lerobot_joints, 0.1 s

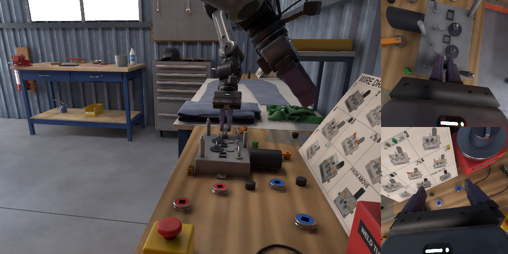R joints 17 50 -57 120 -12 -76 -87, 440 -223 257, 59 -16 -79, -26 -97 0, 94. L joints 40 42 -103 95 -19 -8 -150, 274 73 83, 0 -59 -81, -100 1 0, 13. Torso joints 715. Base. Camera 291 -775 359, -15 94 -31, 99 16 0
{"right_j1.pos": 17.4, "right_j2.pos": 50.2, "right_j3.pos": -57.4, "right_j4.pos": 120.4, "right_j5.pos": -12.2, "right_j6.pos": -76.3, "right_j7.pos": -87.3, "right_grip.pos": 100, "left_j1.pos": 39.7, "left_j2.pos": 42.4, "left_j3.pos": -102.8, "left_j4.pos": 95.5, "left_j5.pos": -18.6, "left_j6.pos": -8.4, "left_j7.pos": -150.3, "left_grip.pos": 14, "t1.pos": 714.8, "forward.pos": 0.0, "left.pos": 0.0, "turn_left.pos": 0.0}

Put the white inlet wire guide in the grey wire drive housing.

{"right_j1.pos": 17.4, "right_j2.pos": 50.2, "right_j3.pos": -57.4, "right_j4.pos": 120.4, "right_j5.pos": -12.2, "right_j6.pos": -76.3, "right_j7.pos": -87.3, "right_grip.pos": 100, "left_j1.pos": 39.1, "left_j2.pos": 42.2, "left_j3.pos": -102.7, "left_j4.pos": 94.8, "left_j5.pos": -17.7, "left_j6.pos": -8.0, "left_j7.pos": -150.6, "left_grip.pos": 0, "t1.pos": 714.8, "forward.pos": 0.1, "left.pos": 0.0, "turn_left.pos": 0.0}
